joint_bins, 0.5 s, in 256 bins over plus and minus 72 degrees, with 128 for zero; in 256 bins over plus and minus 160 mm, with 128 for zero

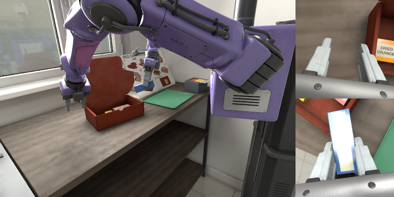R joints 121 54 66 128 -60 -80 -94, 428 -130 155, 21 16 -96, 16 -98 -13, 33. L joints 125 32 41 93 -57 -37 -164, 638 145 129, 45 -29 -84, -61 -79 -5, 45. Torso joints 717. Base. Camera 155 660 382, 30 -89 -35, -95 -31 -4

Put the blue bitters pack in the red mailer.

104 122 137 116 98 162 53 82 128 128 128 128 128 128 128 123 128 128 128 128
